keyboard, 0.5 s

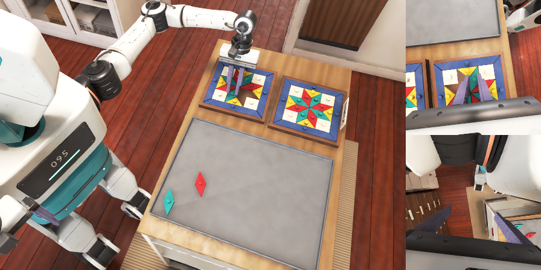R -384 710 123, 0 100 0, 56 0 83, 128. L 117 878 708, -8 97 -25, -95 0 30, 22. Base. Camera 936, 1 86 50, 100 -1 0

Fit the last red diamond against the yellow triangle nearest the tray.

L> a32 r25 s94 q1 z15
